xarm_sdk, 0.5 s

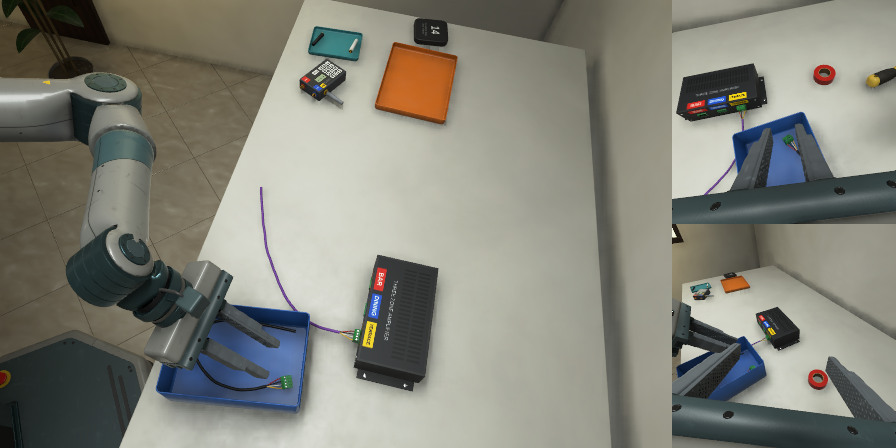R 506 -394 254, 78 38 -51, 34 -93 -16, 128. L 572 -206 139, 48 -42 -77, -66 -76 0, 34. Camera 559 -392 835, 25 43 -87, 91 -42 6
right.set_servo_cartesian([505.5, -394.5, 254.1, -162.0, -57.8, 4.9])
right.set_gripper_position(850)
left.set_servo_cartesian([572.2, -206.3, 139.1, 179.6, -39.7, -40.7])
left.set_gripper_position(228)

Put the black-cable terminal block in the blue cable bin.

right.set_servo_cartesian([505.4, -394.6, 254.1, -162.2, -57.8, 5.0])
left.set_servo_cartesian([560.2, -195.8, 210.4, 180.0, -46.9, -40.7])
